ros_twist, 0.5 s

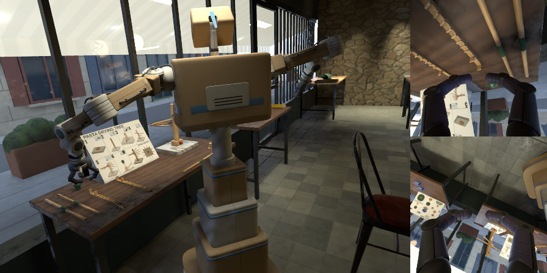R 242 -586 338, 53 16 -84, -72 60 -34, 23, tips 0 -20 130, 0 19 130. L 82 650 110, 43 2 -90, -18 98 -6, 22, tips 0 20 130, 0 -19 130. Base. Camera -1088 383 582, 93 -26 -28, -29 -95 -8

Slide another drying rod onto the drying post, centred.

right_twist: {linear: {x: -0.001, y: 0.000, z: 0.000}, angular: {x: 0.00, y: 0.00, z: 0.00}}
right_gripper: {position: 0.023}
right_thumb: {thumb_x: 0.000, thumb_y: 0.000, thumb_z: 0.000}
right_index: {index_x: 0.000, index_y: 0.000, index_z: 0.000}
left_twist: {linear: {x: -0.098, y: 0.156, z: -0.118}, angular: {x: 0.01, y: -0.10, z: 0.88}}
left_gripper: {position: 0.022}
left_thumb: {thumb_x: 0.000, thumb_y: 0.000, thumb_z: 0.000}
left_index: {index_x: 0.000, index_y: 0.000, index_z: 0.000}
cmd_vel: {linear: {x: 0.000, y: 0.000}, angular: {z: 0.000}}
